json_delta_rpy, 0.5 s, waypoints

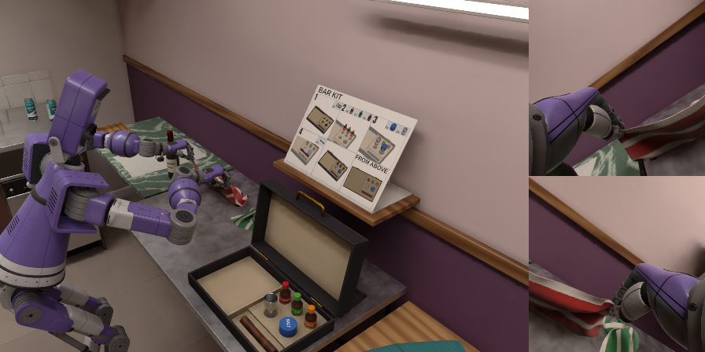R 649 -79 149, 57 1 -82, 82 1 57, 0, tips 14 37 124, 19 51 125, 4 50 126, -12 47 122. L 648 215 148, 57 0 -82, -82 0 -57, 0, tips 13 -41 126, 22 -50 126, 4 -50 127, -13 -47 122. Base. Camera -170 -1491 1077, 51 71 -48, 81 -59 0

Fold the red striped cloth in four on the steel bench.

{"right": {"position": {"x": -90.7, "y": -1.0, "z": -85.6}, "rotation": {"roll": -0.1, "pitch": 0.2, "yaw": 0.0}, "thumb": {"thumb_x": 3.5, "thumb_y": 23.2, "thumb_z": -9.4}, "index": {"index_x": 0.8, "index_y": -12.4, "index_z": -5.5}, "middle": {"middle_x": 0.2, "middle_y": -7.6, "middle_z": -4.7}, "ring": {"ring_x": 0.0, "ring_y": -0.1, "ring_z": 0.0}}, "left": {"position": {"x": -91.5, "y": 0.0, "z": -85.1}, "rotation": {"roll": 0.0, "pitch": 0.3, "yaw": 0.0}, "thumb": {"thumb_x": 4.6, "thumb_y": -26.4, "thumb_z": -10.5}, "index": {"index_x": -2.3, "index_y": 15.8, "index_z": -6.5}, "middle": {"middle_x": 0.7, "middle_y": 9.1, "middle_z": -4.8}, "ring": {"ring_x": 0.0, "ring_y": -0.3, "ring_z": 0.0}}, "base": {"forward": 0.2, "left": 0.0, "turn_left": 0.0}}
